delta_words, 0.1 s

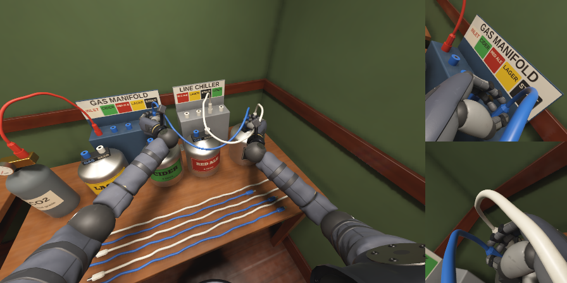R 162 417 605, -42 17 89, 90 -5 43, 9, tips 15 35 124, 25 59 126, 5 60 126, -10 43 56, -22 42 51. L -268 406 617, -2 25 97, 100 5 1, 13, tips 20 -34 124, 26 -63 127, 5 -60 126, -10 -43 56, -22 -42 51. Base. Camera 683, 0 68 74, 100 0 0

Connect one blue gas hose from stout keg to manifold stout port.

R down 1 tipaway 0 close 9t508547470i493471485m500472484r500500500l501499501 L right 0 tipaway 0 open 5t500503500i500497500m500496500r500500500l501501500 B500500500
